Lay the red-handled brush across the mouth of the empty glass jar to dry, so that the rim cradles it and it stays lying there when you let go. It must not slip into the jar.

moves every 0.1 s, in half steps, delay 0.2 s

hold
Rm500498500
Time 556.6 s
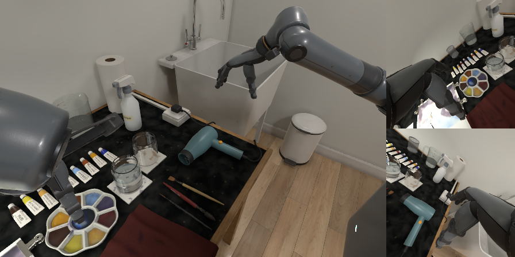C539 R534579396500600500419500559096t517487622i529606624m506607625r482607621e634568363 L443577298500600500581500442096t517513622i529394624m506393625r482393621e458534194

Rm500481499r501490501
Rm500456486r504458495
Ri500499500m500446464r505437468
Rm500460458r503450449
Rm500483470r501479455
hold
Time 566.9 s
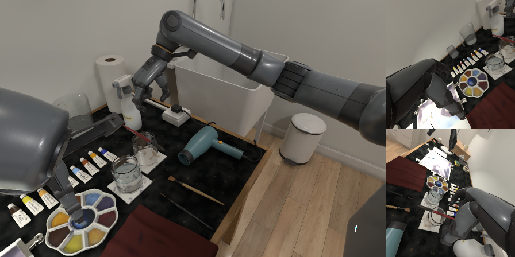C539 R471586387503600498422501438036t517510614i527583615m506544575r487540566e566561375 L443577298500600500581499442096t517513622i529394624m506393625r482393621e458534194

hold
hold
hold
hold
hold
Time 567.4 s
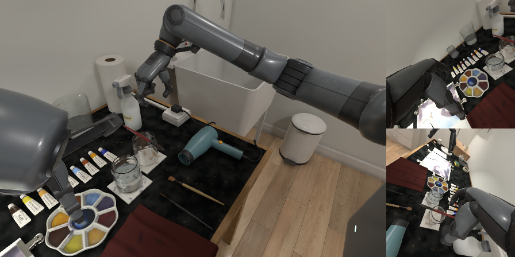C539 R471585387503600497422501437036t517510614i527583615m506544575r487540566e566560375 L443577298500600500581499442096t517513622i529394624m506393625r482393621e458534194

hold
hold
hold
hold
hold
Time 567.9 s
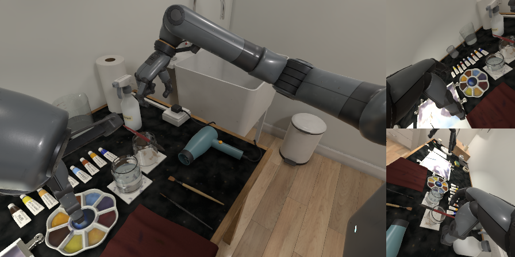C539 R471585387503600497422501437036t517510614i527583615m506544575r487540566e566560375 L443577298500600500581499442096t517513622i529394624m506393625r482393621e458534194

done
